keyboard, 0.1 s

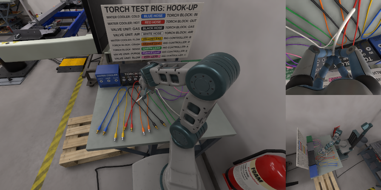R 33 558 575, 1 84 55, -51 -47 72, 7, tips 0 -19 155, 18 0 155, 0 8 151, -9 0 151. Base. Head -6 49. Camera 688, 0 75 66, 100 0 0

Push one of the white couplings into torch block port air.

> a10 f5 w18 i3 q5 l3 x7
